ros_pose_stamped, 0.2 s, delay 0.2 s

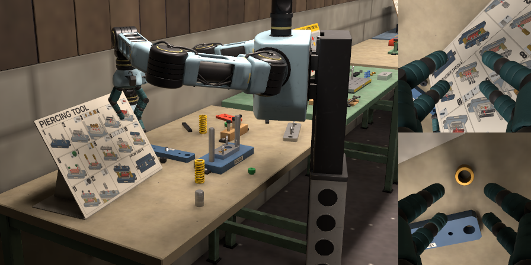R 584 -119 65, 0 0 -100, 82 -57 0, 39, tips 19 -28 131, 19 28 131, -19 28 131, -19 -28 131. L 483 158 245, -1 0 -100, 86 51 0, 34, tips 19 25 131, 19 -25 131, -19 -25 131, -19 25 131. Base. Camera -55 1612 665, 21 -93 -30, -98 -22 -1
right_pose: {position: {x: 0.5839, y: -0.1188, z: 0.0652}, orientation: {x: -0.886, y: -0.463, z: 0.001, w: 0.000}}
right_gripper: {position: 0.0391}
right_thumb: {thumb_x: 0.0186, thumb_y: -0.0278, thumb_z: 0.1313}
right_index: {index_x: 0.0186, index_y: 0.0275, index_z: 0.1314}
right_middle: {middle_x: -0.0186, middle_y: 0.0282, middle_z: 0.1310}
right_ring: {ring_x: -0.0186, ring_y: -0.0280, ring_z: 0.1314}
left_pose: {position: {x: 0.4834, y: 0.1584, z: 0.2454}, orientation: {x: -0.495, y: -0.869, z: 0.001, w: 0.003}}
left_gripper: {position: 0.0340}
left_thumb: {thumb_x: 0.0187, thumb_y: 0.0250, thumb_z: 0.1313}
left_index: {index_x: 0.0186, index_y: -0.0252, index_z: 0.1310}
left_middle: {middle_x: -0.0186, middle_y: -0.0250, middle_z: 0.1312}
left_ring: {ring_x: -0.0186, ring_y: 0.0251, ring_z: 0.1312}
base: {forward: 0.0000, left: 0.0000, turn_left: 0.000}

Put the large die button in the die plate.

right_pose: {position: {x: 0.5847, y: -0.1187, z: 0.0291}, orientation: {x: -0.886, y: -0.463, z: -0.002, w: -0.001}}
right_gripper: {position: 0.0358}
right_thumb: {thumb_x: 0.0186, thumb_y: -0.0248, thumb_z: 0.1313}
right_index: {index_x: 0.0186, index_y: 0.0241, index_z: 0.1313}
right_middle: {middle_x: -0.0186, middle_y: 0.0252, middle_z: 0.1310}
right_ring: {ring_x: -0.0186, ring_y: -0.0245, ring_z: 0.1313}
left_pose: {position: {x: 0.4833, y: 0.1583, z: 0.2454}, orientation: {x: -0.495, y: -0.869, z: 0.001, w: 0.003}}
left_gripper: {position: 0.0344}
left_thumb: {thumb_x: 0.0187, thumb_y: 0.0252, thumb_z: 0.1315}
left_index: {index_x: 0.0186, index_y: -0.0255, index_z: 0.1310}
left_middle: {middle_x: -0.0186, middle_y: -0.0254, middle_z: 0.1311}
left_ring: {ring_x: -0.0186, ring_y: 0.0252, ring_z: 0.1311}
